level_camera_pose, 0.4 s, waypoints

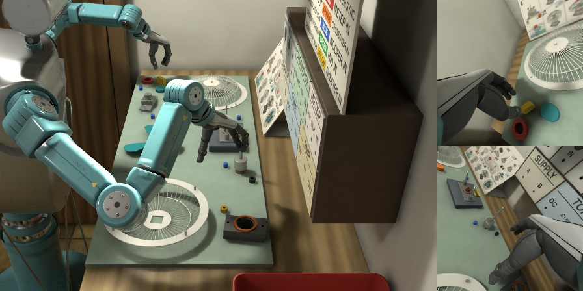R 12 717 1075, 0 100 0, 86 0 50, 96, tips 15 -12 123, 21 106 124, 4 106 125. L -210 775 1749, 0 100 -1, -70 -1 -71, 26, tips 15 -26 124, 24 -67 125, 6 -68 125. Base. Camera 1671, 0 54 84, 100 -1 0
R503679519500600500586500550096t500500500i500500500m500500500 L448694687500600499430499429026t500500500i500500500m500500500 B500500500

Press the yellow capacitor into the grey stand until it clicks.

L448696687500600500430500429026t500501500i500501501m500500501
